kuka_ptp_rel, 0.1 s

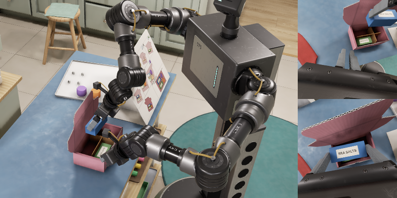R joints 115 -9 -129 97 -69 5 58, 568 -87 196, 32 -33 -89, -73 -68 -1, 106. L joints 82 38 -88 101 -48 -4 -98, 604 104 177, 25 -59 -77, -92 -40 0, 13. Torso joints 792. Base. Camera 1001 1154 1365, -37 -69 -62, -91 42 7

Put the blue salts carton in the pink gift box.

R: PTP_REL {A1 -3.18, A2 0.00, A3 -0.45, A4 -2.26, A5 -0.41, A6 -2.91, A7 -2.61}
R: GRIP(100.6)
